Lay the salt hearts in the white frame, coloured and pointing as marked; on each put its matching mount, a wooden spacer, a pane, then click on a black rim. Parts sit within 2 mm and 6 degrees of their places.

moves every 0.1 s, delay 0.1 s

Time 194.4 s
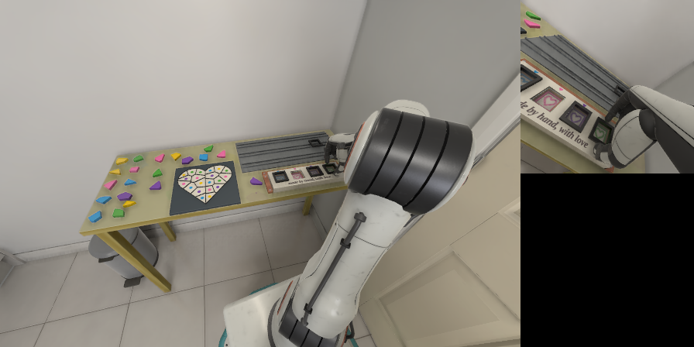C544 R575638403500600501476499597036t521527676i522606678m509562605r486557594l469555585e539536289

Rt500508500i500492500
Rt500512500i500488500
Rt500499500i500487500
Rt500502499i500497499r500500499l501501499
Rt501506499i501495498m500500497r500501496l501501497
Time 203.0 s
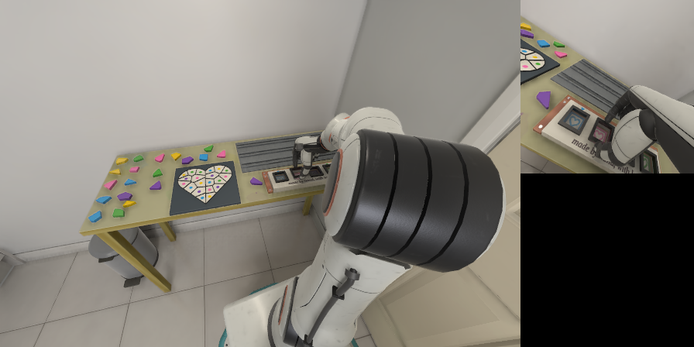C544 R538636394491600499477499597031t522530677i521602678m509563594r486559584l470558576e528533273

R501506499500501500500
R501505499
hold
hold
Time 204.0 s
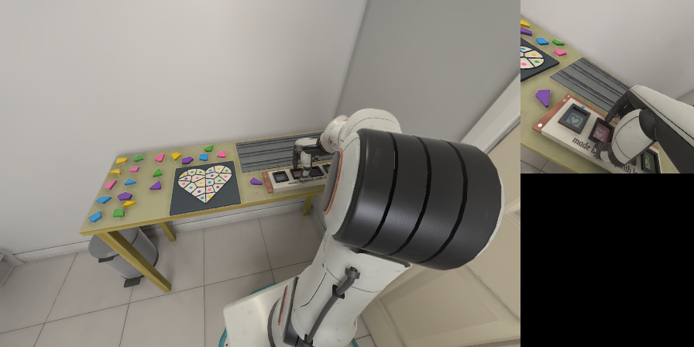C544 R538637394492600499478499598033t521529677i521604678m509563594r486559584l470558576e528533274

R499496499501500497500t500497500i500503500
R499498499501500498500t500499500m500499505r500499503l500499502
Ri500501500m500499508r500497505l500500504
Rm500500508r500497505l500500505
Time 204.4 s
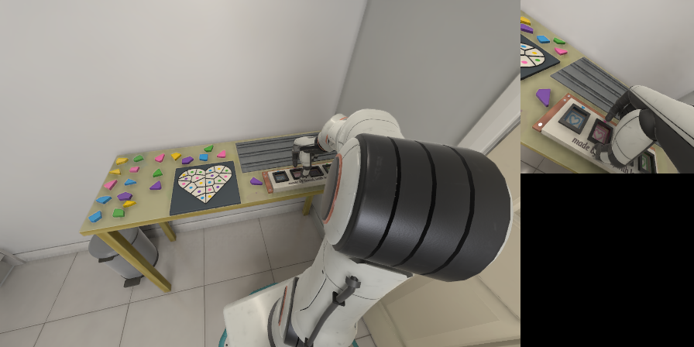C544 R538636394496600500477499597036t521527677i521607678m509562597r486558585l469557577e527533272

Rm500500506r500498504l500500504
Rt500503500i500496500m500500504r500501505l501498505
R500499500500500499500t500505500i500494500
R500499500500500498500t500505500i500494500
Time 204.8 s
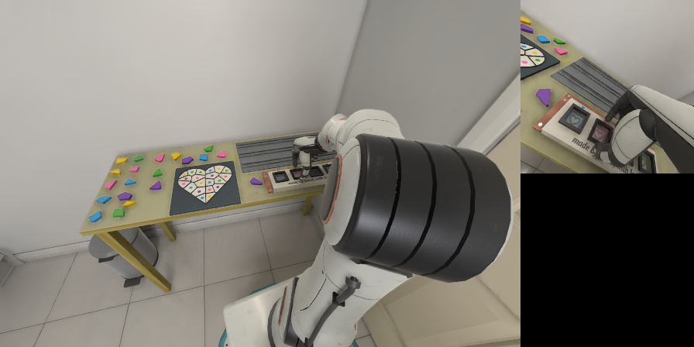C544 R538636394496600500477499597033t521529677i521604678m509562605r486556592l470556584e527533271

R499500499500500497500t500504500i500494500
R499501499501500497500t500504500i500495500
R499501499t500504500
R500502499t500505499i500492498m500500499r499500499l500500499
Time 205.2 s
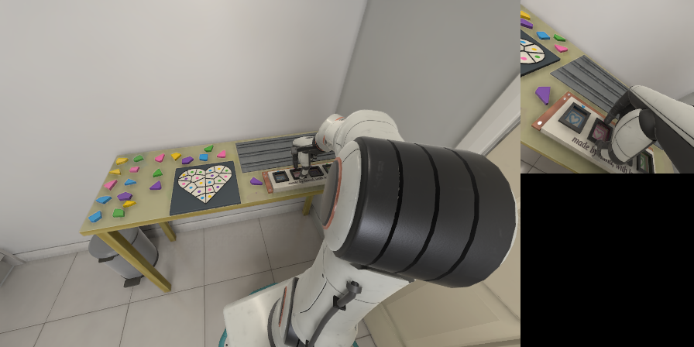C544 R538636394500600501477499597024t521534677i522597679m509562605r486557593l470555585e527533271

R500505500t500501500i500499499m499500500r499500501l500501500
R500509500i500501500r500500501l500500501
R500513499i500501500
R500517498t500505499i500497500m500500499r500500499l501500499
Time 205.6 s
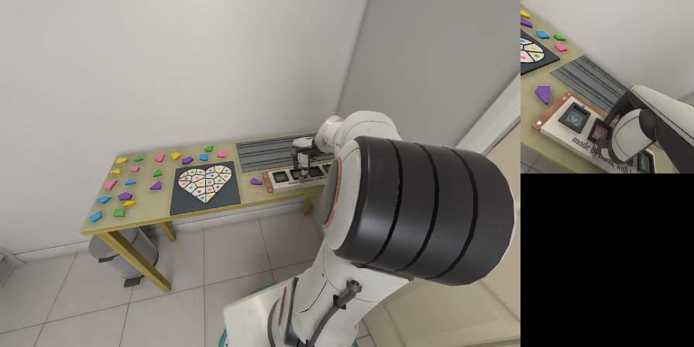C544 R538637395500600502477498597021t522536676i522594677m509562605r486557594l470555585e527533271

R500517498t500510498i500492499m500500495r500500496l501500496
R500516498t501516497i502487497r500500496
R500508498t501517497i502485497m500500495r500500496l501501496
R500500498t501515497i502487497m500500496r500500496l501501496
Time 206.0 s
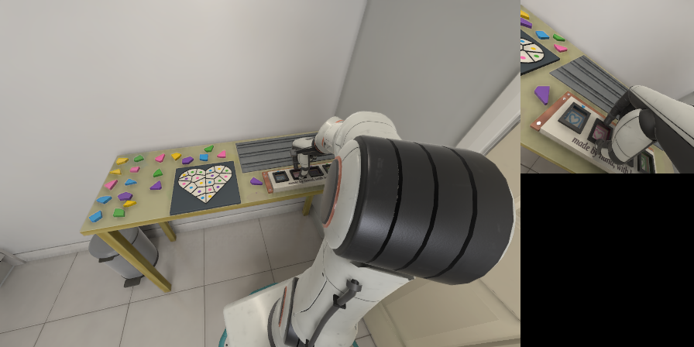C544 R538637395500600503477497597020t522537676i522594677m509562600r486557590l470556581e527533272

R500499498t501510498i501489498m500500496r500500496
Rt500506498i500492498m500500496r500501496l500501497
Rt500503499i500495499m500500496r500501496l500501497
Rt500501499i500497499m500500496r500501496l500501497
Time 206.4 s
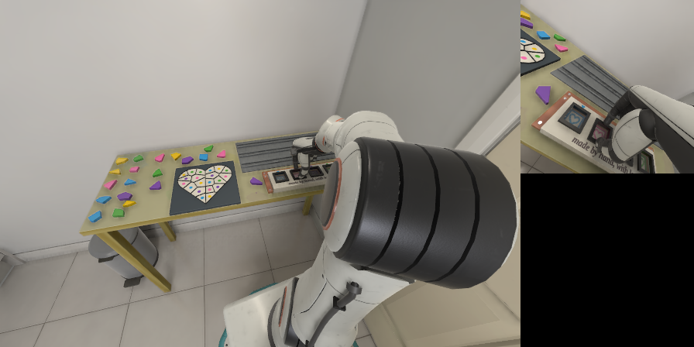C544 R538637394500600502477498597018t522539676i522594678m509562595r486557585l470557577e527533270

Rt500501500i500498499m500501498r499501498
Rt500498501i500501500m500500502r499500502l501500501
R500500499t500493501i500507501m500499507r500497504l501497504
Rt500489501i500511501m500497508r500499508l501498507
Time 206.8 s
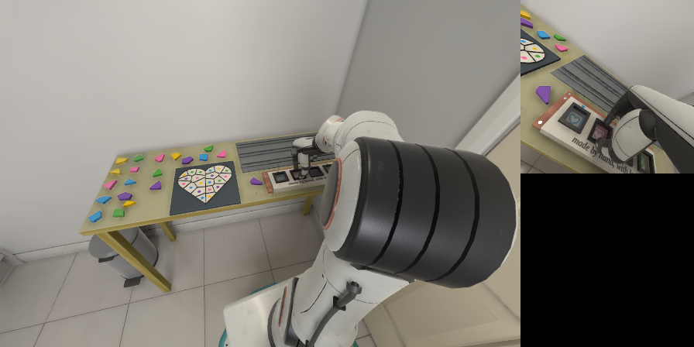C544 R538637394500600501477499597019t522538676i522594678m509562594r486557584l470557576e527533270

R500502499500499500500t500489500m500500510l500500505
R500503499t500493500r500500504l500501504
R500503499t500498500r500500503l500500503
hold
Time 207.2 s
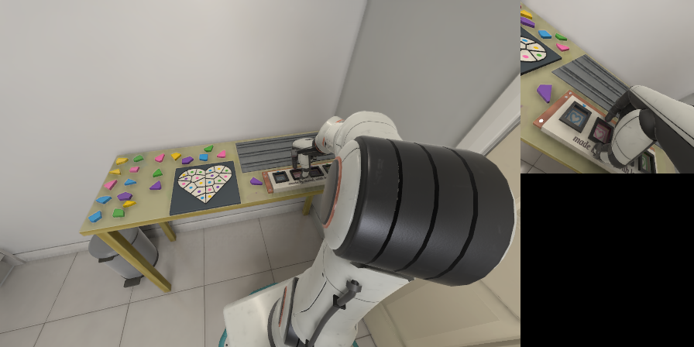C544 R538638394500600501476499597035t521527676i522605678m509561605r486556591l470556583e527533271

Rr500501502
Rt500501500
hold
Rt500504500i499496500
Rt500509500i499491500
Rt500512500i500487500
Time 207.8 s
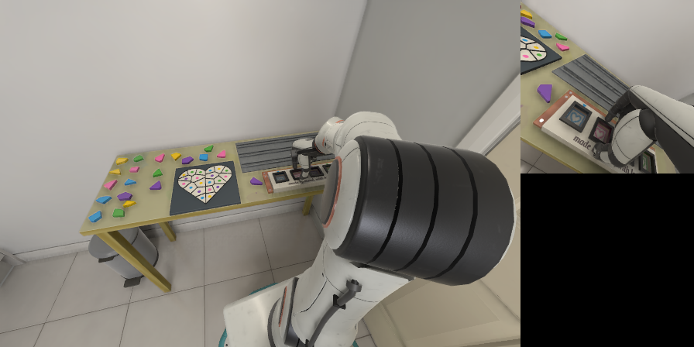C544 R538638394500600501476499597032t521529677i521604679m509562605r486557594l470556584e527533271

R500501500t500501500i500496499
Rt500504499i501494498m500500499r500500499l501500499
Rt501506498i501492498m500500496r500500496l501500497
Rt501508499m500500495r500500496l501500496
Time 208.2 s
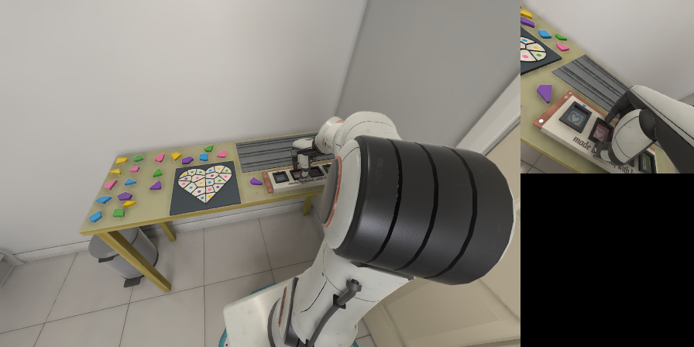C544 R538638394500600501476499597030t521530677i521601678m509562604r486557593l470556584e527533271

Ri501492499m500500495r500500496l500500496
Rm500500496r500501496l500501497
R500500499
R500498499m500501497r499501498l500501498
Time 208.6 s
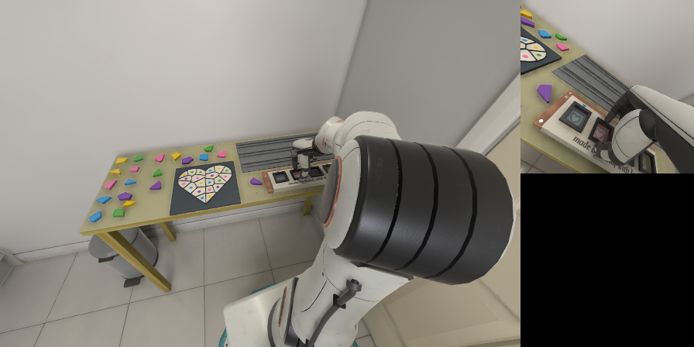C544 R538638394500600501476499597030t521531677i521601678m509562598r486557587l470557579e527533271

Rr499502498
hold
Ri501491498
hold
Rt500506499i500493499
R500498500t500502500i500498500
Rt500499500i500501500
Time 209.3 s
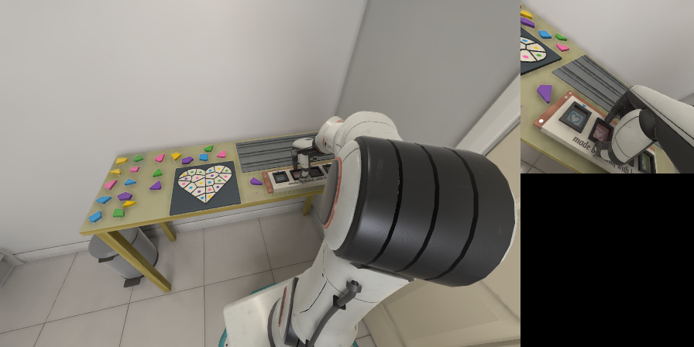C544 R538638394500600501476499597029t521531677i521601678m509563596r486559585l469557577e527533271

R500495500i500502500
R499492499t500498500i500503500
R498485499t500496500i500505500m500500503r500499502l500499502
R495478498t500493500i500508500m500499506r500500503
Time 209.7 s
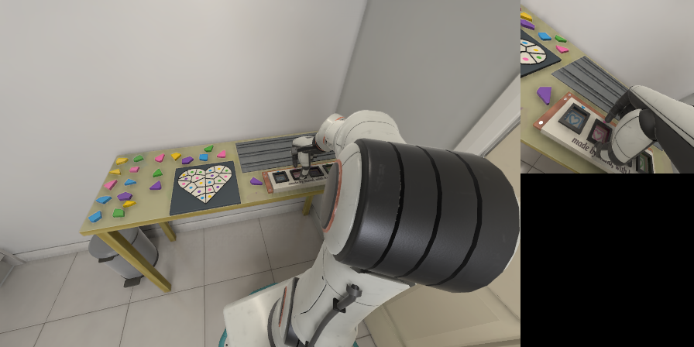C544 R538635394500600501476499597032t521530677i521603678m509563596r486559585l469557577e527533270

R488470497i500506500m500499507r500500503l500500504
R482465496m500500505r500500503l501500502
R478465495m500500503r500500503l501500502
R476469494m500500502r500500503l501500502
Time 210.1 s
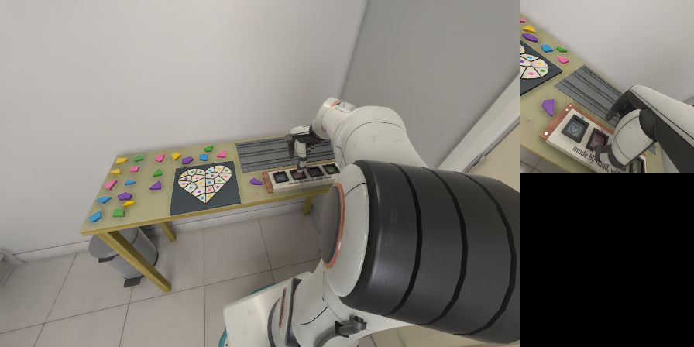C544 R532622392500600502477498597041t521523677i521610678m509562603r486558590l469557581e525533264

R478476495r500500503l500500502
R484484497r500499502l500499502
R491492498r500499502
Rl501499501
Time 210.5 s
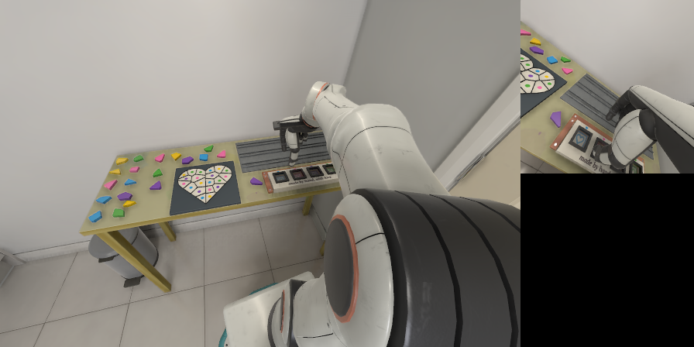C544 R524613391500600502477499597042t521523677i521610678m509562605r486558593l469556584e525533258

hold
hold
hold
hold
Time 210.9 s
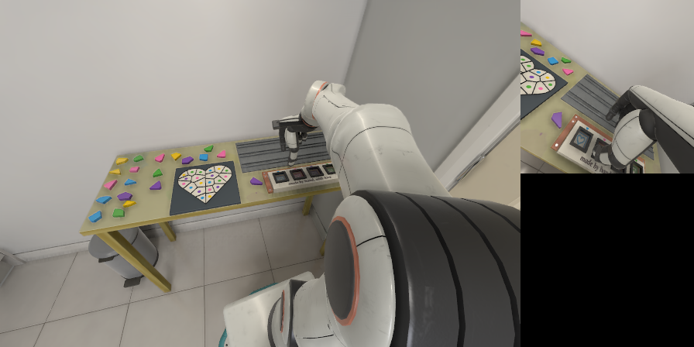C544 R524613390500600501476499597042t521523677i521610678m509562605r486557594l470555584e525533257

hold
hold
hold
hold
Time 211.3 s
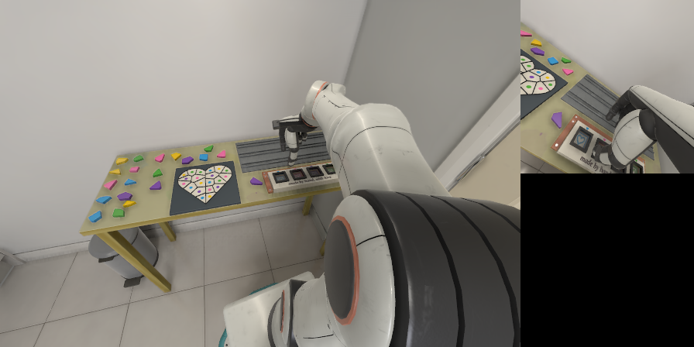C544 R524613390500600501476499597042t521523677i521610678m509562605r486557594l470555584e525533257

hold
hold
hold
hold
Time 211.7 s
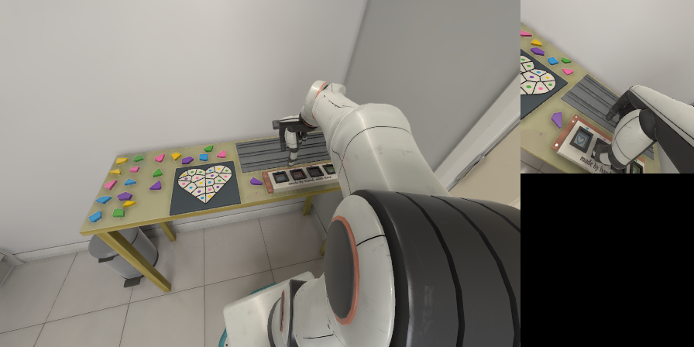C544 R524613390500600501476499597042t521523677i521610678m509562605r486557594l470555584e525533257

done
